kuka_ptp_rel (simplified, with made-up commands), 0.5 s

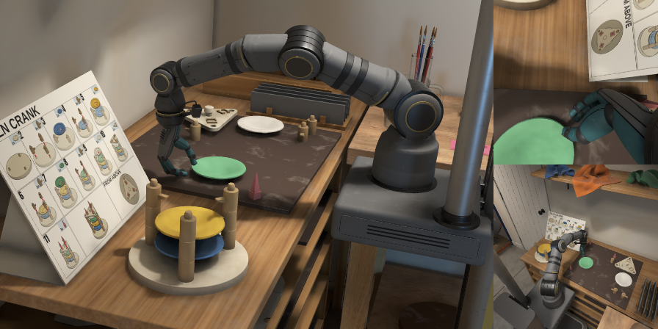R joints -23 60 -33 62 27 69 -51, 540 30 905, -48 -46 -74, 53 52 -67, 20, tips 13 23 105, 18 56 105, 3 55 105. Torso joints 589. Base. Camera -5 1542 1589, 24 -89 -39, -96 -28 6

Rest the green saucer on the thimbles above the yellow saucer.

PTP_REL {A1 -1.61, A2 -3.79, A3 -2.12, A4 9.35, A5 1.33, A6 -4.12, A7 -4.23}
GRIP(19.4)
